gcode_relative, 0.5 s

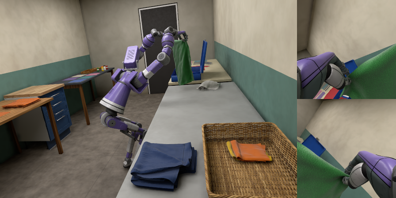R 657 -215 530, 56 4 -83, 83 -1 56, 1, tips 14 42 123, 19 58 126, 3 58 126, -12 51 122. L 658 11 532, 56 -1 -83, -83 0 -56, 0, tips 17 -42 123, 21 -56 126, 4 -54 125, -12 -49 121. Base. Camera -724 -1953 608, 44 85 -28, 87 -49 -12

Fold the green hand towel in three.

T1 G91 G1 X0.0 Y0.0 Z0.0 A0.0 B0.0 C0.0 S0.0
M100 (base) -1.1 -6.2 -0.7
